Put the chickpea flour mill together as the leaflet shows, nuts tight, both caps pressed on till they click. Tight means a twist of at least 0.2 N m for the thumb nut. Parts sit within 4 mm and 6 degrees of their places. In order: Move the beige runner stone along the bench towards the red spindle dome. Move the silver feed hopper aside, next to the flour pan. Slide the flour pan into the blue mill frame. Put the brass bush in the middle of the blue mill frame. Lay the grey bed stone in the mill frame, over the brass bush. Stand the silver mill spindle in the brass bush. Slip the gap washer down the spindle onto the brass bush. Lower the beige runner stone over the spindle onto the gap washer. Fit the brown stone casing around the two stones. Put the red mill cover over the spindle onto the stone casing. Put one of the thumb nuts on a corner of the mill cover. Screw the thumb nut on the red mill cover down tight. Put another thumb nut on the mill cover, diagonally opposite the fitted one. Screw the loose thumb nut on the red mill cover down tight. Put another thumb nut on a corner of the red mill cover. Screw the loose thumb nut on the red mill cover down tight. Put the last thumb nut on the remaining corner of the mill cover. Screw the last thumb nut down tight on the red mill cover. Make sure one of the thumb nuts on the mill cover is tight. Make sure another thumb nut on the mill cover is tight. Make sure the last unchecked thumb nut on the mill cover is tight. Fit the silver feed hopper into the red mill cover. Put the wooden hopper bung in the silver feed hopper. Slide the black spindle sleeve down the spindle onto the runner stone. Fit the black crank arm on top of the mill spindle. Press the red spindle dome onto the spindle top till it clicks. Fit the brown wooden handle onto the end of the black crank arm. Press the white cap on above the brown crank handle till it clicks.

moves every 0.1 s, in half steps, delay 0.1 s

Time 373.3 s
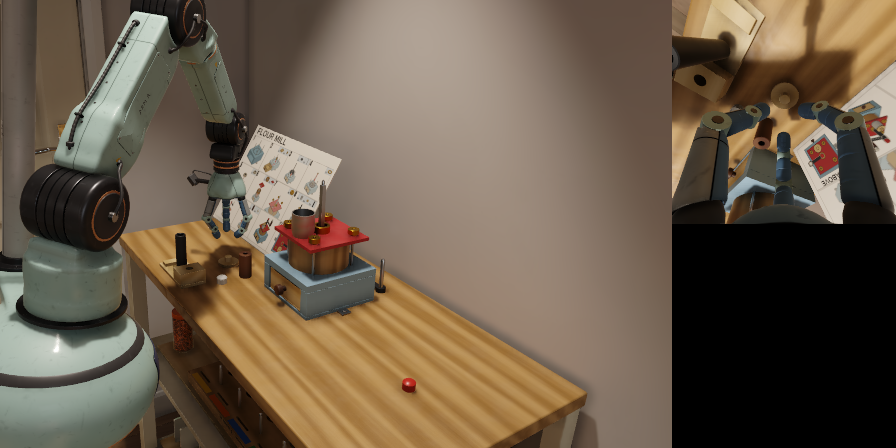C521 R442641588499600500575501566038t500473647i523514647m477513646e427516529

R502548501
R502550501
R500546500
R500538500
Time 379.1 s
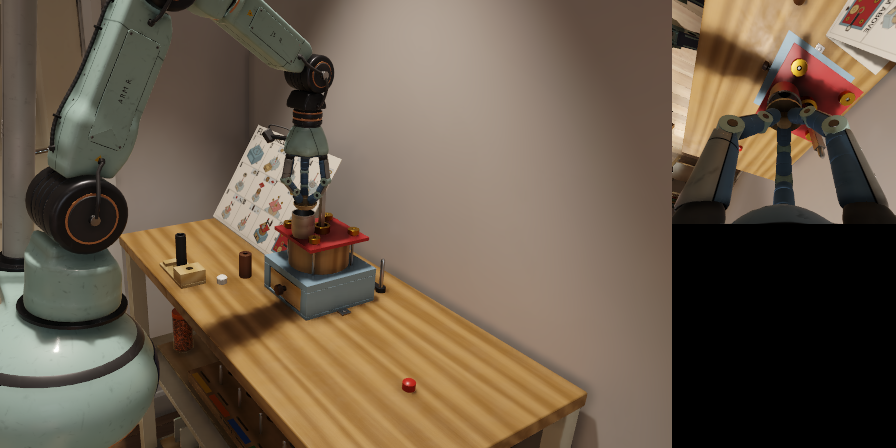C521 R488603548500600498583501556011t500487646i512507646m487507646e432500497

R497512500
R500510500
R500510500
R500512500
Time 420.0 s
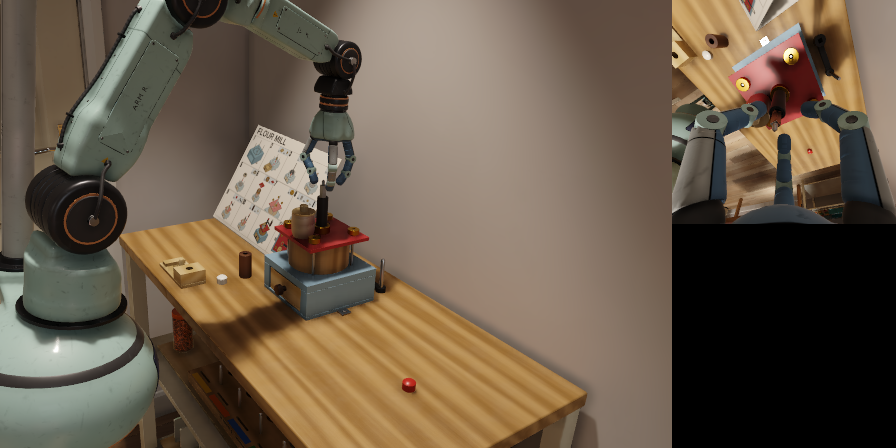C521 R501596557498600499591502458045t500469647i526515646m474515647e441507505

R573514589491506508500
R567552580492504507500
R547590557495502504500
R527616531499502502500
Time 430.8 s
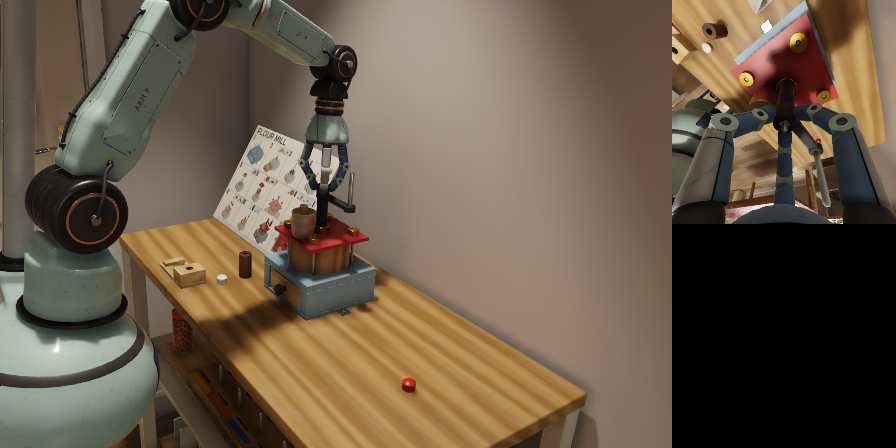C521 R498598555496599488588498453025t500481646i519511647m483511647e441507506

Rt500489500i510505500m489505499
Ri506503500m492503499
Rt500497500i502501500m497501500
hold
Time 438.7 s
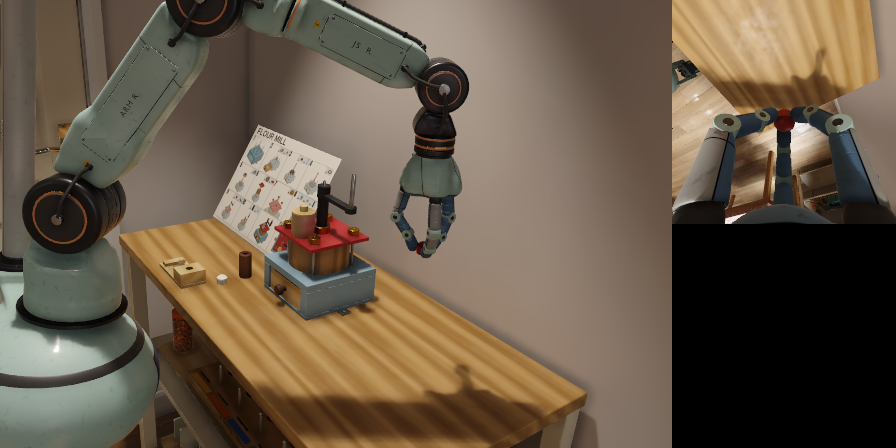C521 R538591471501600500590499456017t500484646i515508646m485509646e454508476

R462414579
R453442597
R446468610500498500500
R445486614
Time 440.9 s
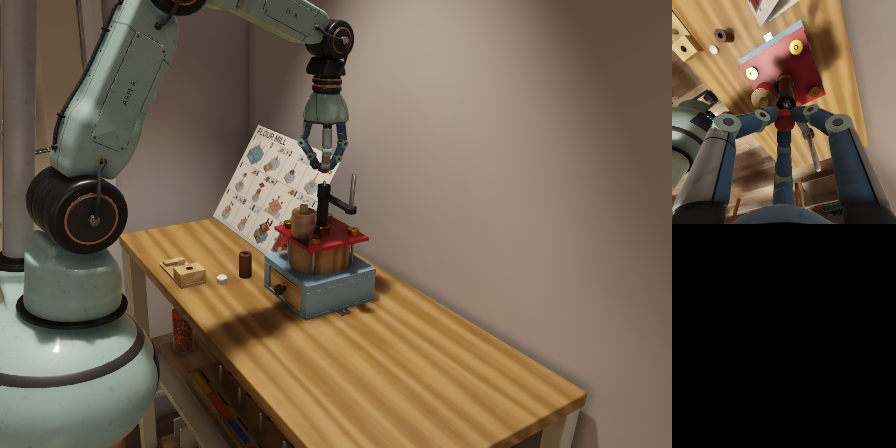C521 R498587554500600500591500459017t500484646i515508646m485509646e435502498

R502504501
R502508501
R502510501
R502510501
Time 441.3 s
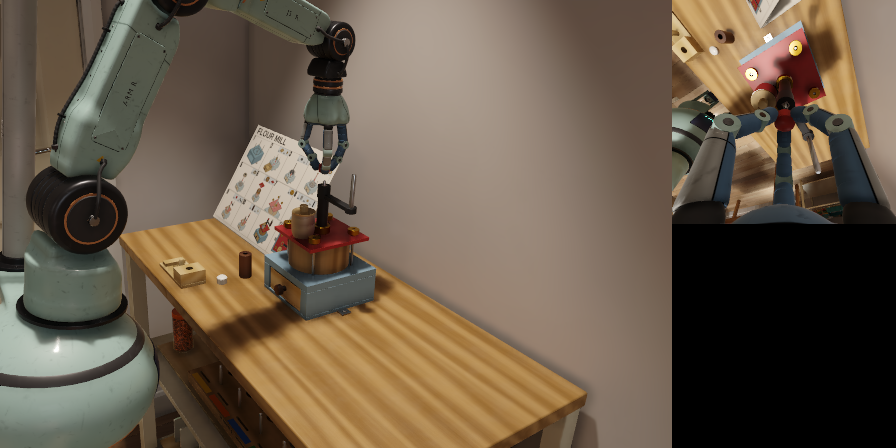C521 R498587554500600500591500459017t500484646i515508646m485509646e435502499

R502510501502500501500
R502510501
R503510502
R502508501
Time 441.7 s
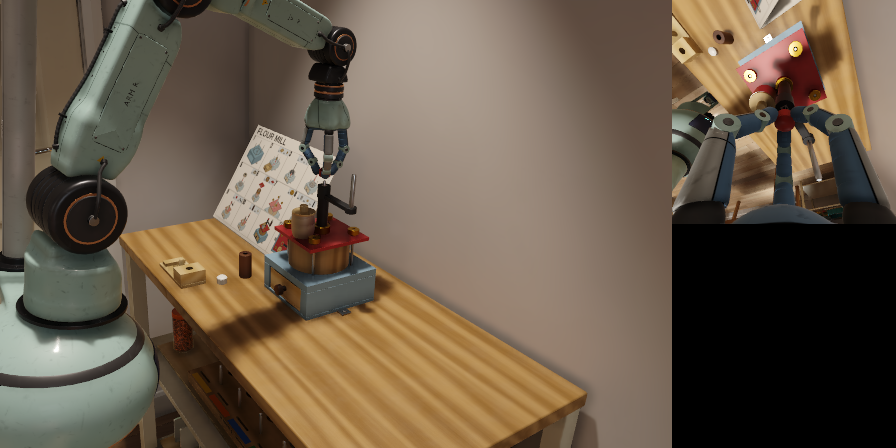C521 R498590554499600501591501459017t500484646i515508646m485509646e436503499

R500508500
R500510500
R500512500
R500510500
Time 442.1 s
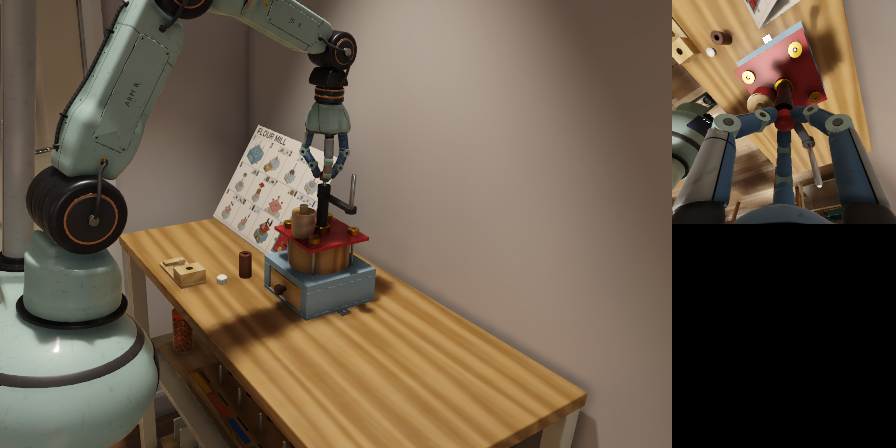C521 R499591554499600501591501459017t500484646i515508646m485509646e437503500

R500508500
R500506500
hold
hold
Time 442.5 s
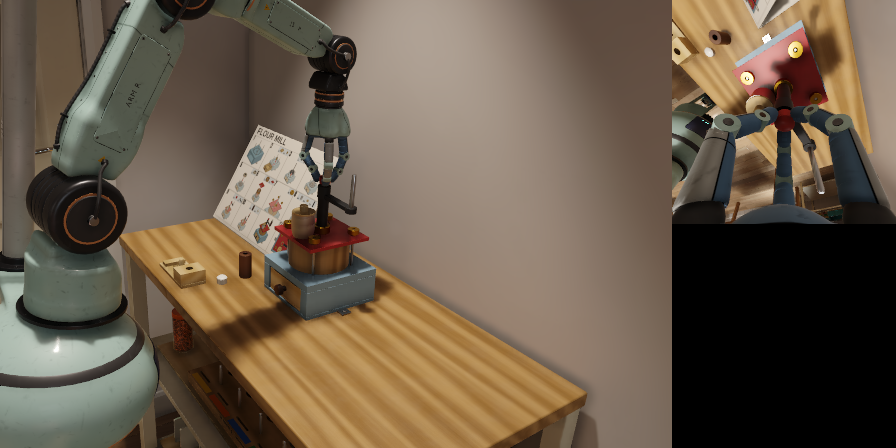C521 R499594554499600501591501459017t500484646i515508646m485509646e437503500

hold
R500502500t500516492i480488488m520489488
R500506500t500522487i473484480m527485481
R500510500i472484480
R500510500
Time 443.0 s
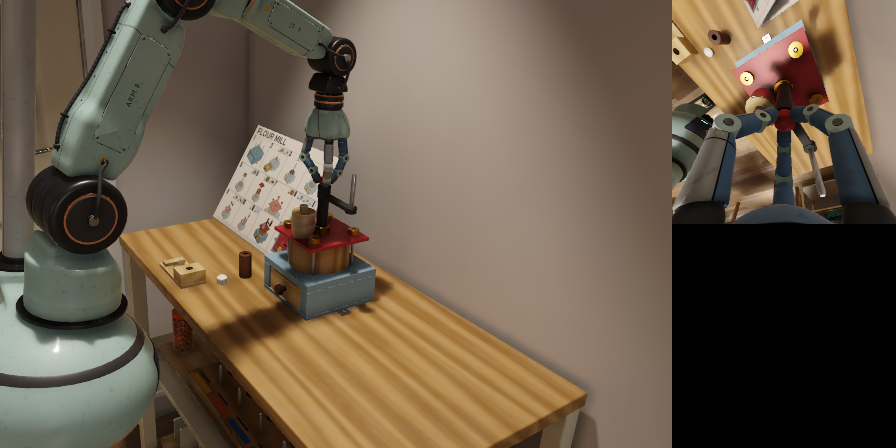C521 R499595554499600501591501459016t500485645i515508646m486508645e437503500

R500512500i472484480
R502516501
R502516501
R502500501
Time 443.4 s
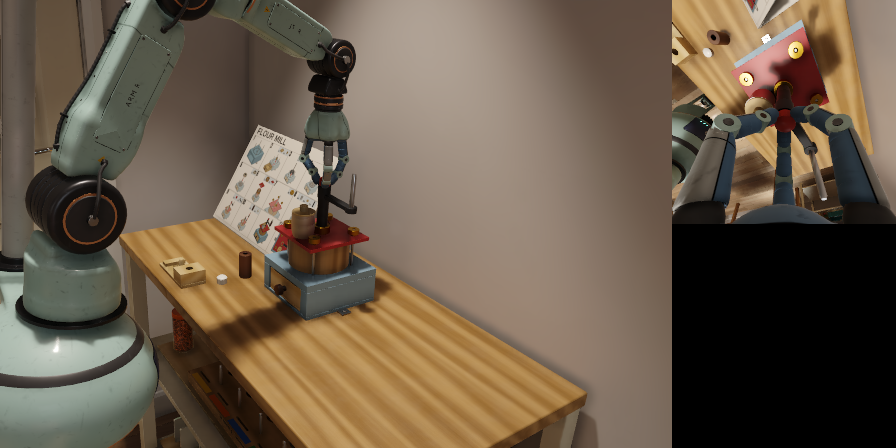C521 R498595554499600501591501459016t500485645i515508646m486508645e437503500

hold
hold
hold
R500502500
hold
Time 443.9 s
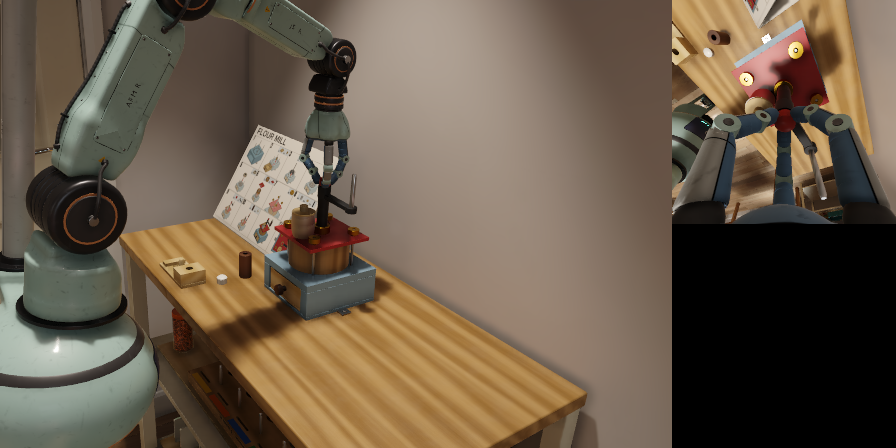C521 R499595554499600501591501459016t500485645i515508646m486508645e437503500

Rt500514493i480489488m518491489
Rt500503499i495497498m505498498
Rt500498500i501501500m499501500
Rt500497500i503502500m497501500
Rt500494500i505503500m495503500
Rt500492500i506504500m493504500
Rt500493501m495503501
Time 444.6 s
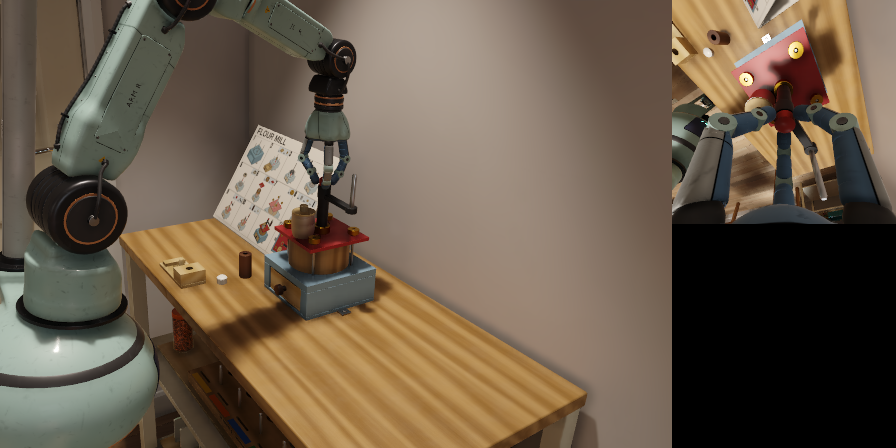C521 R499595554499600501591501459026t500479646i519511646m482511645e437503500

hold
Rt500499501
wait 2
R497482500t500497500i502501500m497502500
R490466503t500495500i504502501m495503501
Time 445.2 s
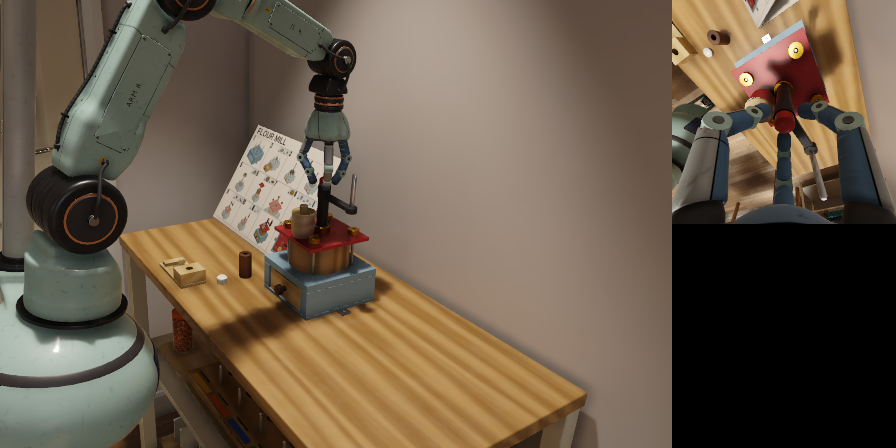C521 R499595554499600501591501459036t500474647i523513646m478513646e437503500

R459460517500498500500
R424462533m497501500
R397476542499498502500i501501500
R386494546
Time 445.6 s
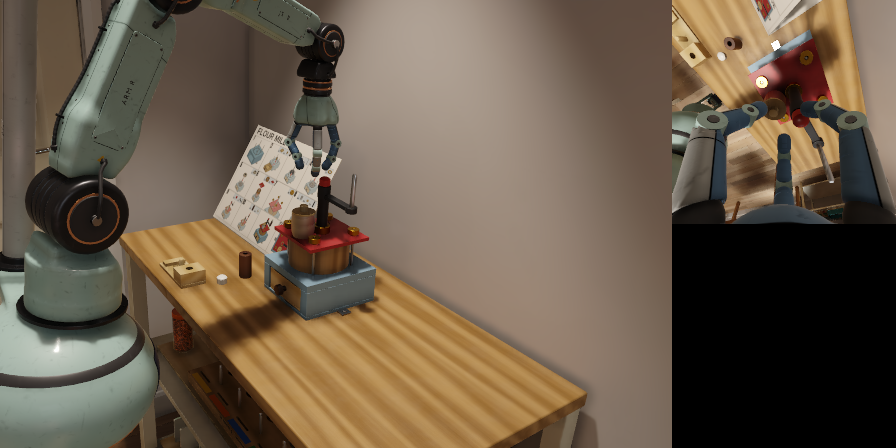C521 R490587558499600501592501460045t500469647i526515647m473515647e432501498

R385512548500498500500
R389530546500496500500
R405560538
R426592531
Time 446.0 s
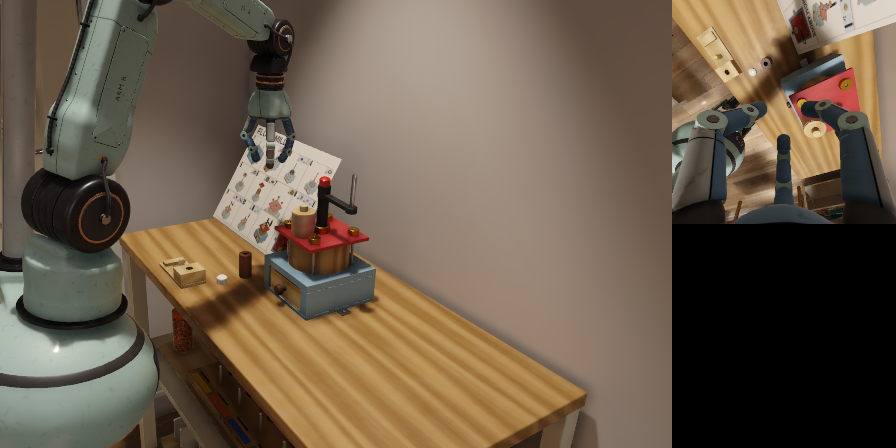C521 R465589568500600500592500462046t500469647i527516647m473515647e424498498

R455614519
R478624508
R493624502
R498614499
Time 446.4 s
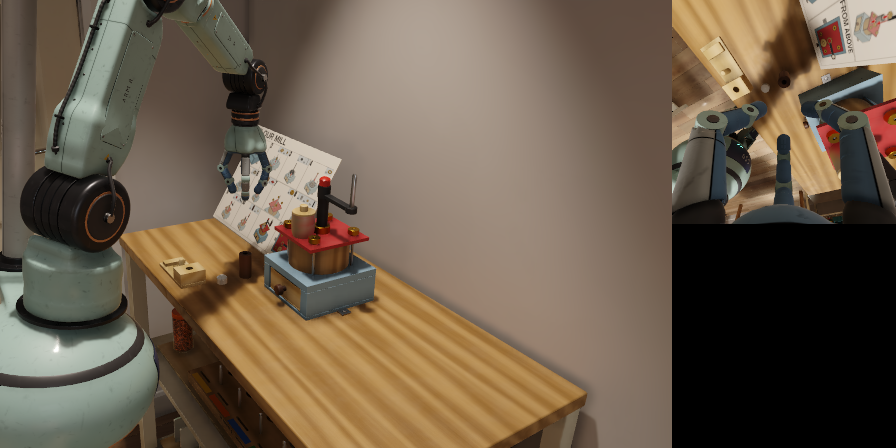C521 R454612573500600500593500462046t500469647i527516647m473515646e425502507

R500586497
R501552498
R501524498
hold
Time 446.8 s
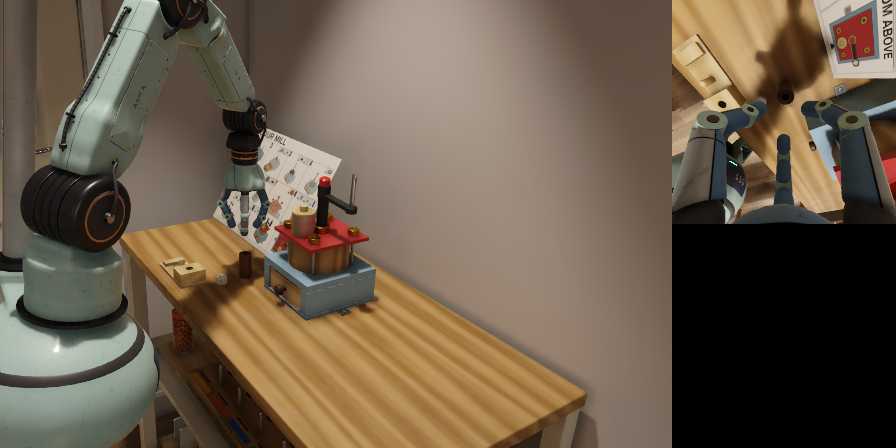C521 R454630573499600500593501462046t500469647i527516647m473515647e430508516

R500500500
hold
hold
R502514501
R502530501
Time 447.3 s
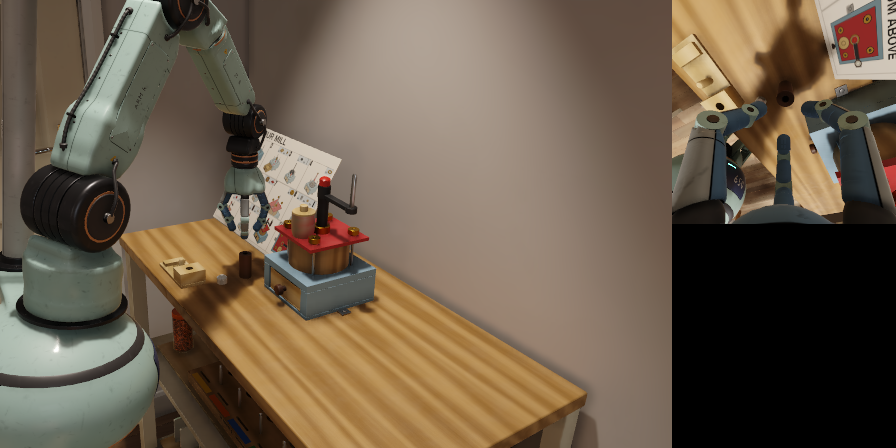C521 R454632573499600500593501462046t500469647i527516647m473515646e430508516

R503542502
R502550501
R502550501
R500546500
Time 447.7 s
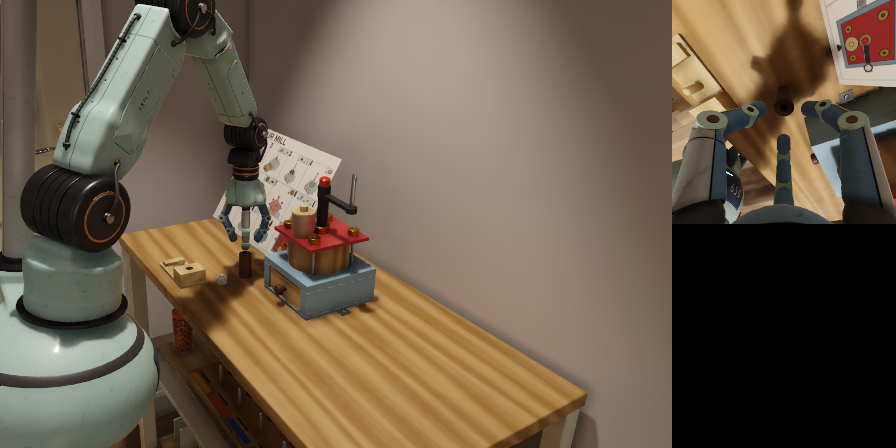C521 R455640573499600500593501462046t500469647i527516647m473515647e433512521

R501538498
R501530498
R500516500
hold
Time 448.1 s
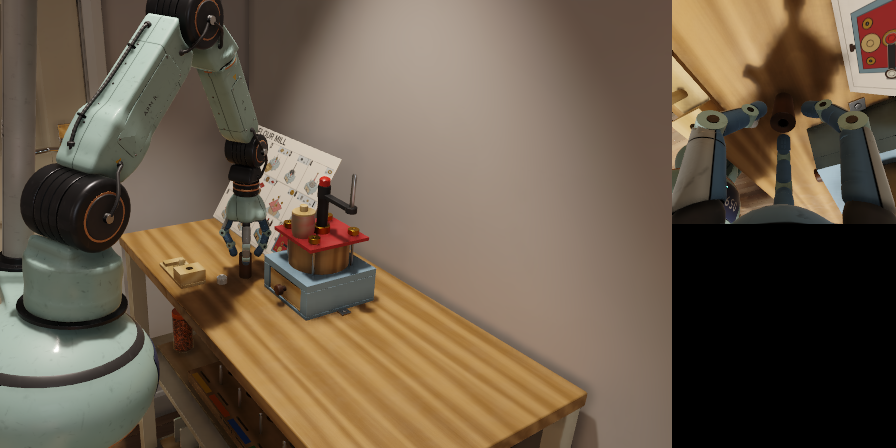C521 R455649573499600500593501462046t500469647i527516647m473515646e435516526

hold
R500500500t500506500i495497500m505497500
Rt500512500i489494500m510494500
Rt500512500i489494500m510494500
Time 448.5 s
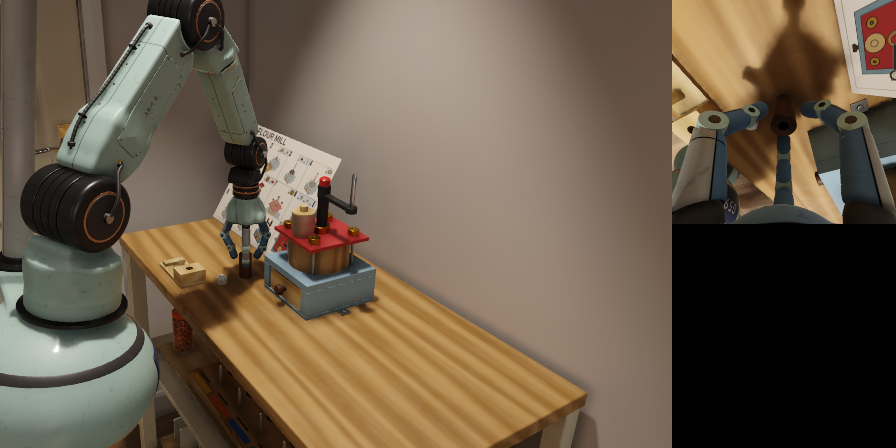C521 R455650573499600500593501462040t500473647i525514647m475514647e435517526

Rt500512500i489493500m511494500
Rt500501499i498499499m502499499
Rt500505497i492495496m507496496
Rt500510494i486492491m513493492
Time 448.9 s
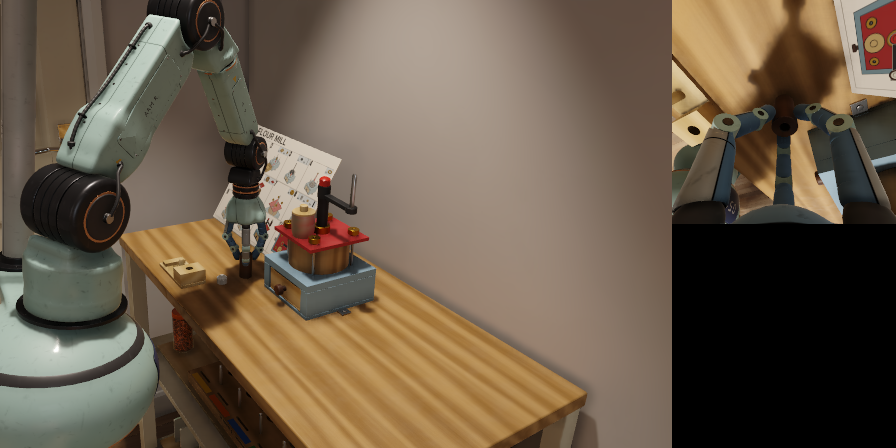C521 R455649573499600500593501462026t500480648i518511648m481511648e435517526

Rt500514494i482490490m517491491
Rt500513494
Ri484491491
hold
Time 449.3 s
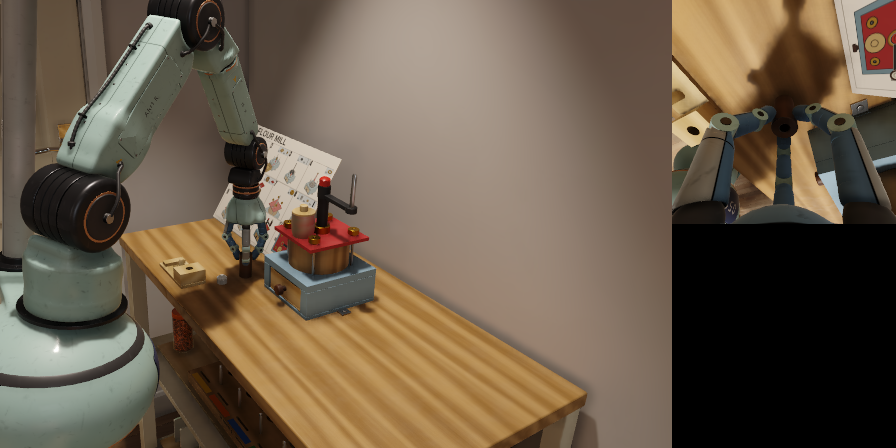C521 R455650573499600500593501462024t500481646i517510647m482510646e435517526

hold
R500484500
R500464500
R500436500
R500408500
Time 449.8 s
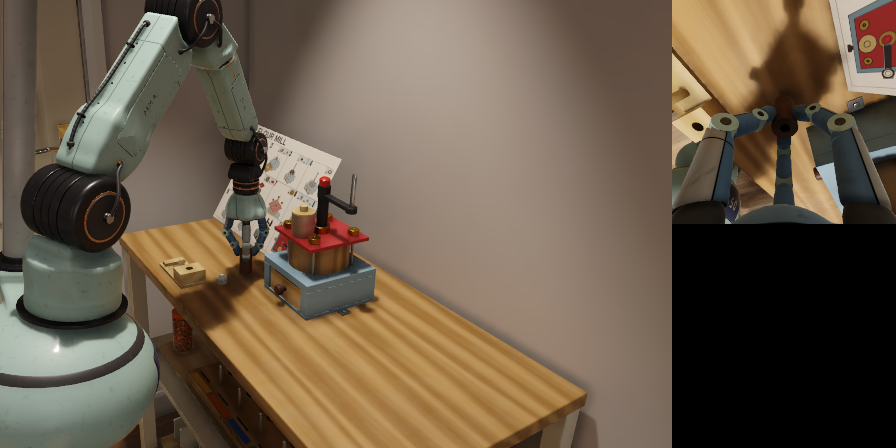C521 R455647573499600500593501462024t500481646i517510647m482510646e434515524

R500390500
R500384500
R499380502i483492491m515490492
R499380502
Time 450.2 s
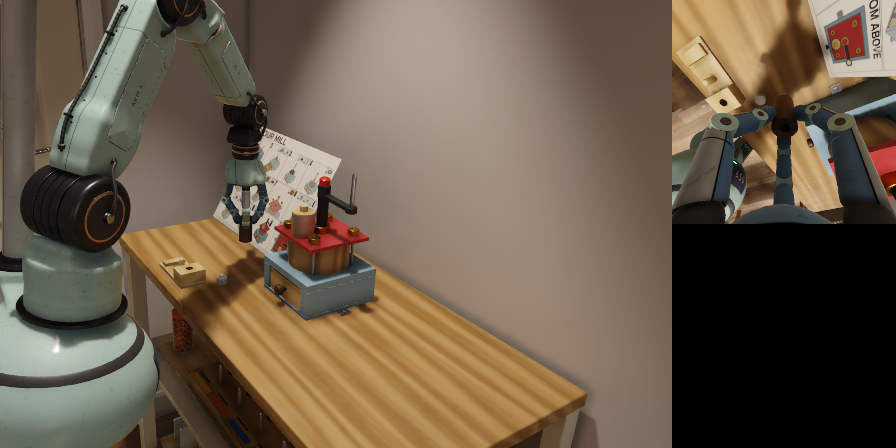C521 R455627573500600501593501462024t500481646i517510647m482510646e428505512

R502380501
R502380501
R504380498
R509380495
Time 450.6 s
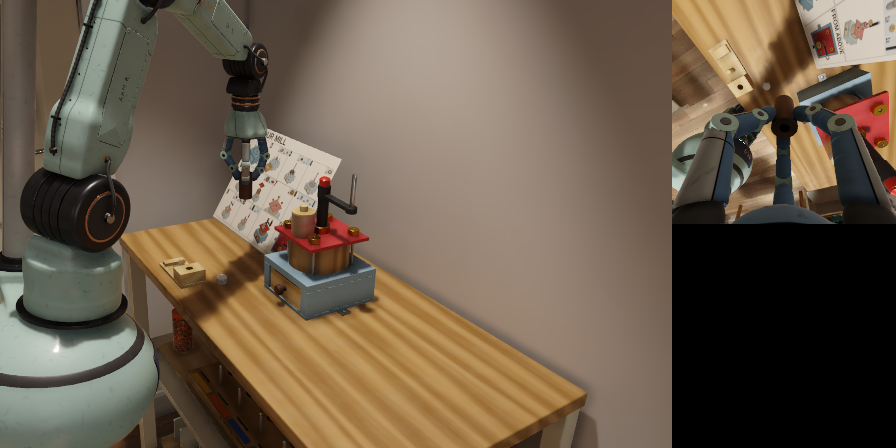C521 R455597573500600501593501462024t500481646i517510646m481510646e423499501

R525388484
R542398472497498500500
R563416458
R580436446
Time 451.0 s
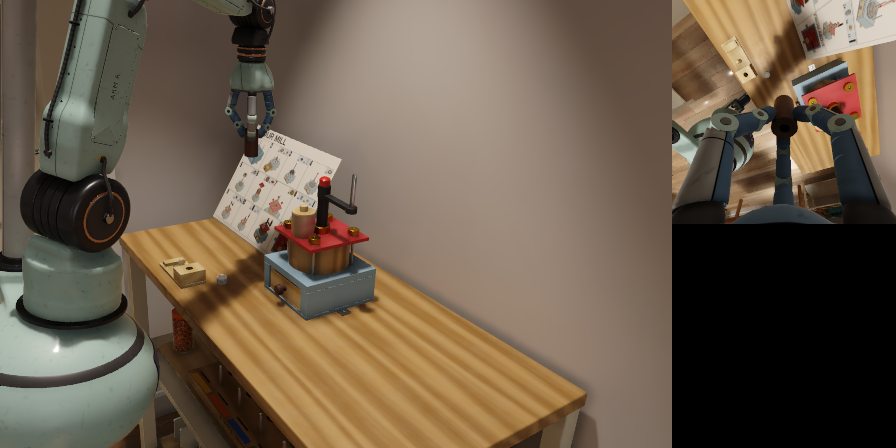C521 R460573570499600501593501463024t500481646i517510646m481510646e420496494

R592462437500498500500
R597480433
R601492431
R602500430498498499500
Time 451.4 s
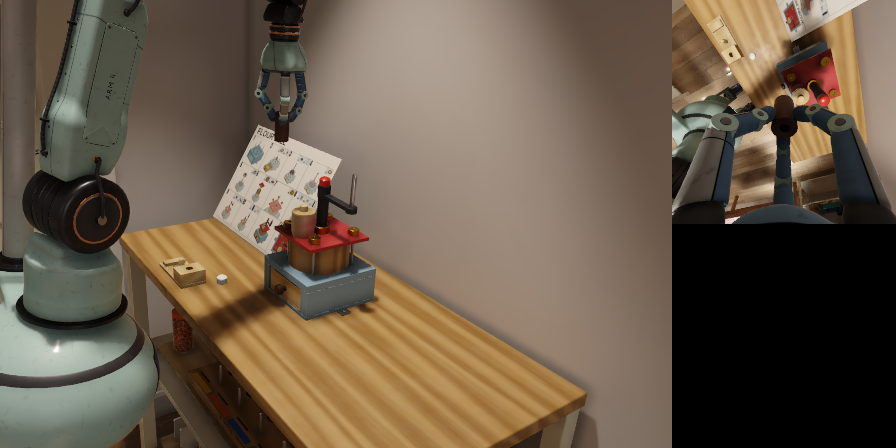C521 R478563556499600501593502464024t500481646i517510646m481510646e422496490

R602502430
R601504431
R596504435
R585504442497498498500
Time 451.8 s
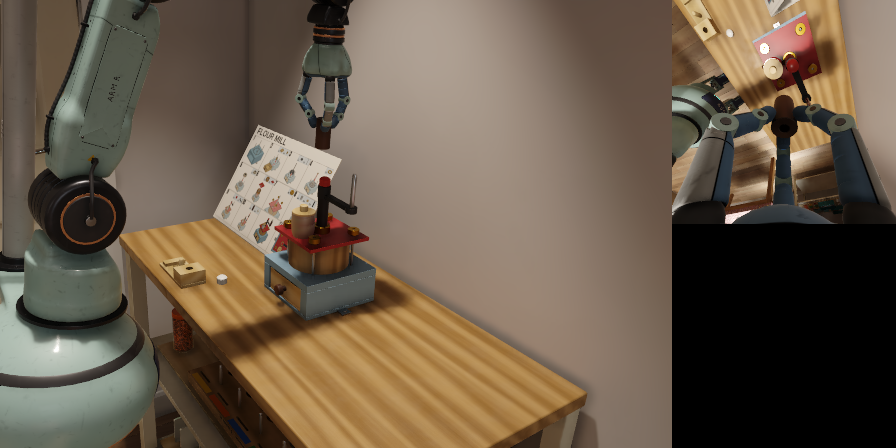C521 R499562541498600501594502465024t500481646i517510646m481510646e429498491

R559514460
R529522479m517491491
R511516493
hold
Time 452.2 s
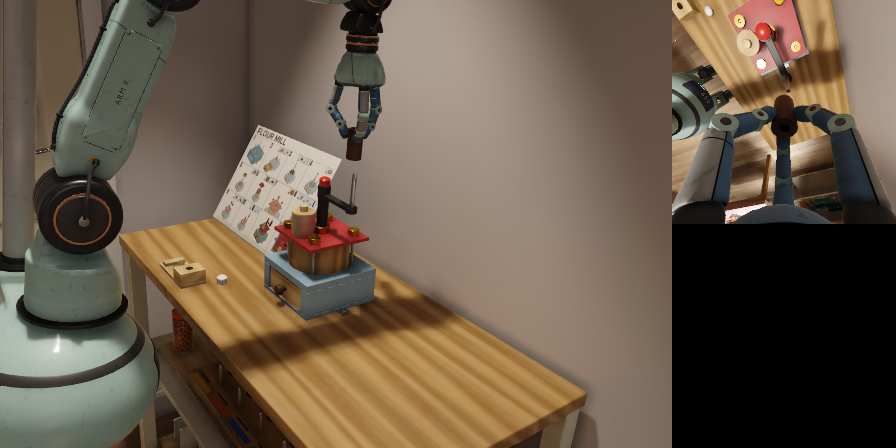C521 R512564532499600500594501466024t500481646i517510646m481510646e436500491

hold
hold
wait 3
R499502502
hold
